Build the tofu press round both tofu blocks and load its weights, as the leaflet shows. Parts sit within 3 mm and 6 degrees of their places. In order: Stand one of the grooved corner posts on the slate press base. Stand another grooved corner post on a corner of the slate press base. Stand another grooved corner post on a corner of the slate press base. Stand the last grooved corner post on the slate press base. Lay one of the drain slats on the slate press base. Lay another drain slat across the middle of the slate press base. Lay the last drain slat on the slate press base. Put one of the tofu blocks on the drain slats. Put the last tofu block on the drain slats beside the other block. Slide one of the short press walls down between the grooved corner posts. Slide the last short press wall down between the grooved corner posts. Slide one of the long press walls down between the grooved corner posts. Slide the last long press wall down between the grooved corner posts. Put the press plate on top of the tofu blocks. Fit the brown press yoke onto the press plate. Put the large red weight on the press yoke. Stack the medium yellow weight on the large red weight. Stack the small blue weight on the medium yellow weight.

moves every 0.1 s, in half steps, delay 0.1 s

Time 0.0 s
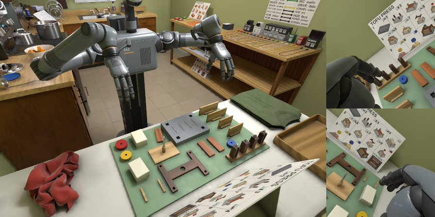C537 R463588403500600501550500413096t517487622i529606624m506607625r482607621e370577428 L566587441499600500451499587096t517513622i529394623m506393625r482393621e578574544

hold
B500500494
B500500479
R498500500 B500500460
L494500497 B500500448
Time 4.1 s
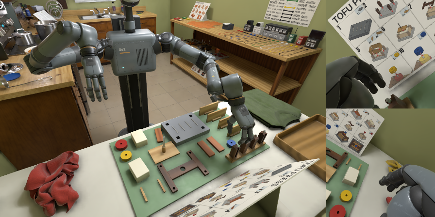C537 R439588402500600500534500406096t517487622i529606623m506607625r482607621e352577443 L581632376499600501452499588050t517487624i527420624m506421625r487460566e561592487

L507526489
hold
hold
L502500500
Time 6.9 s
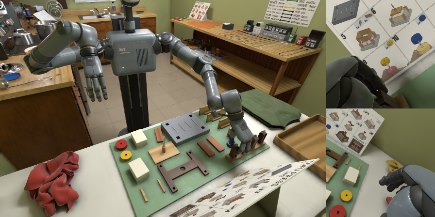C537 R439588402500600500534500406096t517487622i529606623m506607625r482607621e352577443 L582645374499600500451499587018t516471623i525436625m506436625r487459559e559596486

hold
Lt504475491r500499499
hold
hold
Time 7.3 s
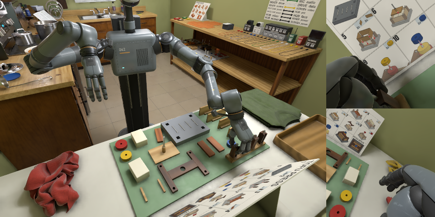C537 R439588402500600500534500406096t517487622i529606623m506607625r482607621e352577443 L582645374499600500451499587018t517471623i525436625m506436625r487458557e559596486

L500480502
L498458502500502500500
L495436508500506500500
L488424517500510500500
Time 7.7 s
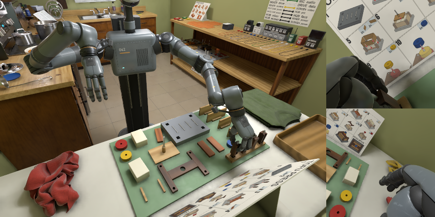C537 R439588402500600501534500406096t517487622i529606623m506607625r482607621e352577443 L582637375499600500453500588018t517471623i525436625m506436625r487458557e561594487

L481426534500522500500
L469440551500534500500e543478556
L465456559500538500500e542480564
L464470561502538500500
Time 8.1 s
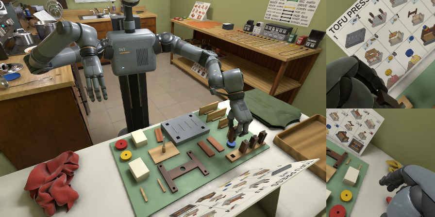C537 R439588402500600501534500406096t517487622i529606623m506607625r482607621e352577443 L576623385500600499474501596018t517471623i525436625m506436625r487458557e569589498

L465480559502540500500
L463486559502540502500
L463492559502540502500
L465496559502540502500
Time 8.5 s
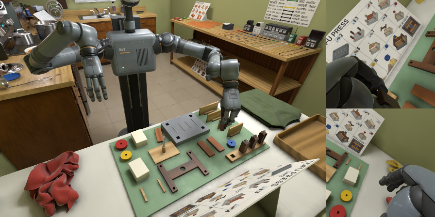C537 R439588402500600501534500406096t517487622i529606623m506607625r482607621e352577443 L568620398500600500503500600018t517471623i525436625m506436625r487458557e575587511

L465498559502540502500
L465500559502540502500
L465504559500540500500
L463506559500540500500
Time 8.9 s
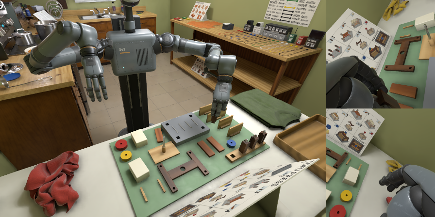C537 R439588402500600501534500406096t517487622i529606623m506607625r482607621e352577443 L560620411500600499533501594018t517471623i525436625m506436625r487458557e577585522

L463508559502540502500
L465512559502540502500
L465514557502540502500
L465516557502540502500e501490530
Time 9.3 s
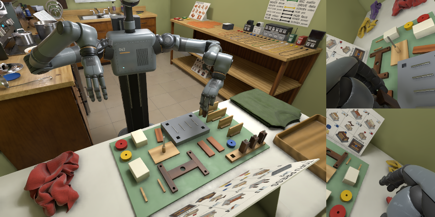C537 R439588402500600501534500406096t517487622i529606623m506607625r482607621e352577443 L552622424500600500559501580018t517471623i525436625m506436625r487458557e578584530

L465520559502540502500e501486530
L465524559502538500500e501492532
L465530557502538500500
L467534551502536502500
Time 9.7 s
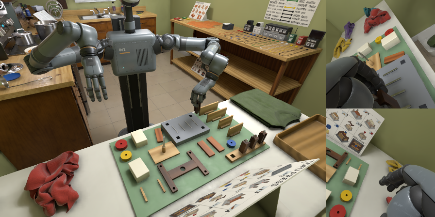C537 R439587402500600500534500406096t517487622i529606623m506607625r482607621e352577443 L545627437500600500580500560018t517471623i525436625m506436625r487458557e578582537

L477538538502526502500
L488534523500514500500
L495520510500506500500
hold
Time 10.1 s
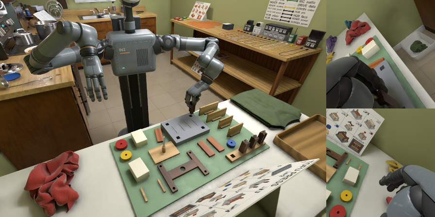C537 R439587402500600500534500406096t517487622i529606623m506607625r482607621e352577443 L541633443500600500587500549018t517471623i525436625m506436625r487458557e578583539

hold
L498500500
L498502500
L500506500502502502500
L500512500502504502500
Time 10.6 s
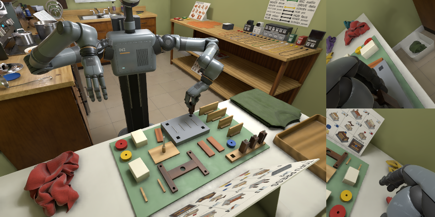C537 R439588402500600500534500406096t517487622i529606623m506607625r482607621e352577443 L541634443499600500588501548018t517471623i525436625m506436625r487458557e578584538

L500514500502504500500
L500512500
L500508500
L500508500
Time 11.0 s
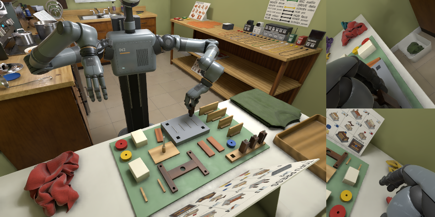C537 R439588402500600500534500406096t517487622i529606623m506607625r482607621e352577443 L541637442499600502589501546018t517471623i525436625m506436625r487458557e578586537

L500508500
L500508500
L500506500
L500506500
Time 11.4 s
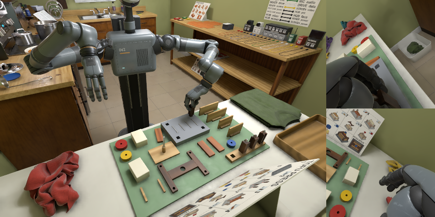C537 R439588402500600500534500406096t517487622i529606623m506607625r482607621e352577443 L541638442498600502589501547018t517471623i525436625m506436625r487458557e578587537

hold
hold
L500500500
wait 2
L500506500
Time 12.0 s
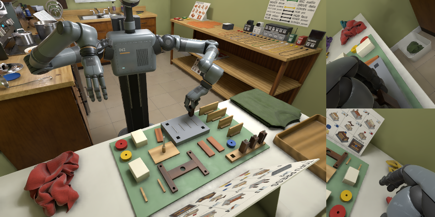C537 R439588402500600500534500406096t517487622i529606623m506607625r482607621e352577443 L541639442498600502589501547018t517471623i525436625m506436625r487458557e578587537

L500512500
L500512500
L498508500
hold
